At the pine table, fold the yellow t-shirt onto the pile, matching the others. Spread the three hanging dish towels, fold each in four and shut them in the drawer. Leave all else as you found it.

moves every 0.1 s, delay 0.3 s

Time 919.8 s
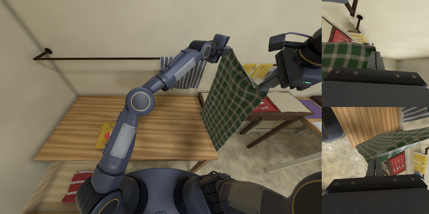C548 R590558324504594534522465591002e547530242 L589553397581518556515402510002e485567316 E500549

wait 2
R496503498 L495501500
R494508498 L492504500500500500500
R490514498 L487508501
R488518499 L485511500500501500500
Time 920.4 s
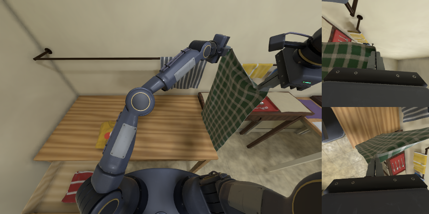C548 R590558324504594534522465591002e547530242 L589553397581518556515402510002e485567316 E500549

R486522499 L483514500500501501500
R485522499e481503499 L482514500499501501500
R484522498e476504502 L482515500499501501500
R483522498e479504501 L481515500499501501500
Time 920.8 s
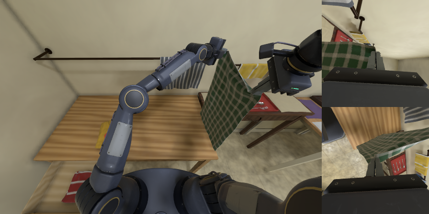C548 R587563324505594534522465591002e544531240 L585556397581518555515402510002e478565317 E500549

R482522498 L481516500499501502500
R483520498500499500500 L480516500499502503500
R483519498500498500500 L480517500499502504500
R482519498499498501500 L479517500498502504500
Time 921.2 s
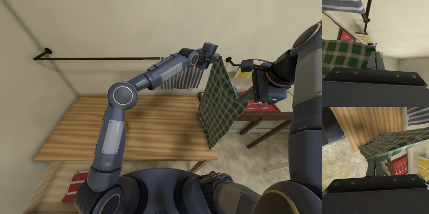C548 R581573324505594535522465591002e536532239 L579563397582521553517402511002e469564319 E500549

R481520498499498501500 L480517500498502504500
R481519498 L479517500498502504500
R481519498500498500500 L479518500498502504500
R480518498 L479517500499502504500
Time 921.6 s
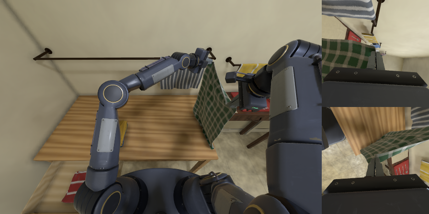C548 R574581324504594535520465592002e532534237 L572570397583526550522403513002e461565321 E500549

R480518498499498500500 L479518500499503504500
R480518498499498501500 L478518499498503504500
R480517498500497501500 L478519500498502504500e481509505
R480517497e500502493 L479519499498502505500
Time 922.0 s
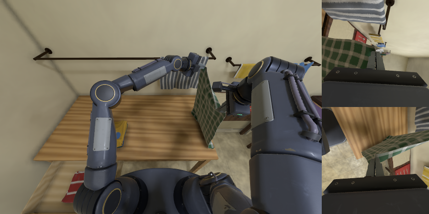C548 R567589324502594535518465592002e529535234 L564578397583532547528405515002e453566323 E500549

R480517497500498500500e501502493 L478519499498502505500
R479518497499498500500 L478519499498503505500
R479517498499498500500 L478519500498503504500
R479517499500498501500 L478520499498502504500
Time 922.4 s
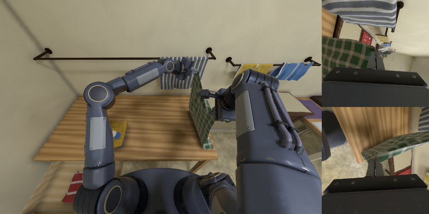C548 R560595324501594535516465592002e527536232 L557585397582537543534407516002e446569324 E500549

R479517498500498501500e502500497 L478519499498502504500
R479516497500498501500e503500497 L478519499499502504500
R479516498500498500500 L479519499498503504500
R479517498500498500500 L479520499498503505500
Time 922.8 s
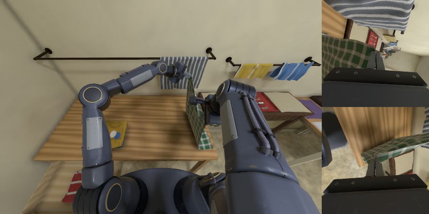C548 R552602324500594535513466593002e526537230 L548593397582544538540410517002e439572325 E500549

R479517498500498500500e503499501 L478519499498502505500
R480517498499498501500 L478520498498502505500
R480516498500497501500 L479519498498502504500
R480517498 L480519499498503504500
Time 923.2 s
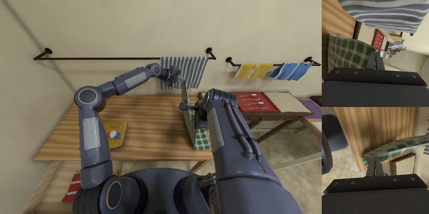C548 R543610324498594535511465593002e526538229 L539602397580550533546413518002e434575325 E500549

R480517498500498501500e502499505 L479519499498503504500
R480517498499498501500e502498507 L480519498498503505500
R481517498500498501500e500498508 L481520498499502505500
R481517498500498500500e501497509 L481519499499502504500
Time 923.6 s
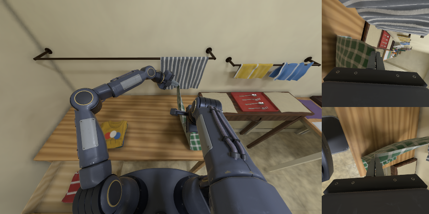C548 R535617324497594535508465593002e526537229 L530610397578555529552417519002e429578325 E500549

R481518498e504496511 L481519499499503504500
R481518499500499501500e501497512 L481519499499503504500
R482517499e499497512 L482519499499502504500
R482518498e499497513 L481519498499502503500
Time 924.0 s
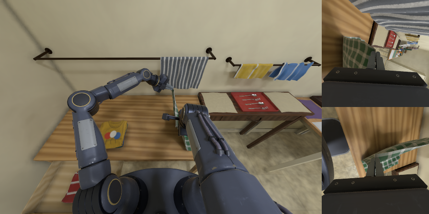C548 R528623324496594535507466594002e527537232 L523617397576560526557420519002e424581325 E500549

R482518498e497499513 L481520498499503503500
R483518499e495500514 L482520499499503503500
R483517499e495499515 L483519499500503504500
R483518498501500501500 L482519499500502504500
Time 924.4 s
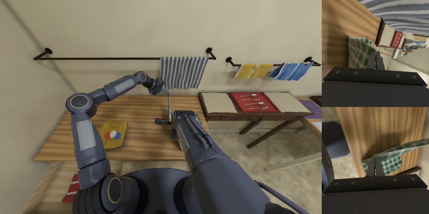C548 R519632324495594535506466594002e526536237 L514627397573565522562424518002e420584325 E500549

R483518498e492501515 L482520498500503504500
R483518498e492501517 L482520498499503504500
R482517499e489503517 L482520499499503503500
R483517499500500501500e486505514 L483519499499502503500
